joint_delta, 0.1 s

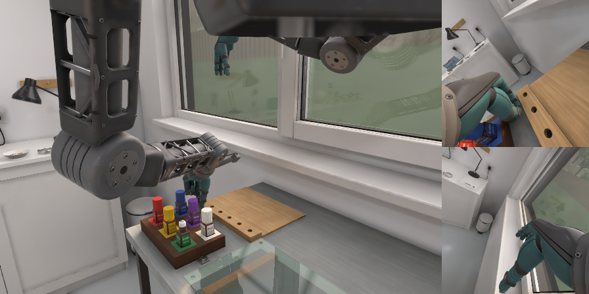R joints 58 8 -43 79 20 -90 39, 672 -45 420, 0 0 -100, 100 1 0, 96, tips 15 -12 123, 21 106 124, 4 106 125, -13 107 122. L joints 8 14 -45 85 -19 -65 69, 473 97 34, 0 0 -100, -96 -29 0, 0, tips 15 -38 124, 17 -53 125, 6 -44 69, -10 -41 61. Torso joints 492. Camera -325 234 432, 93 -25 -27, -26 -96 -3

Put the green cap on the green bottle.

L519501485528500418468527t500522500i498475500m500500505r500501505
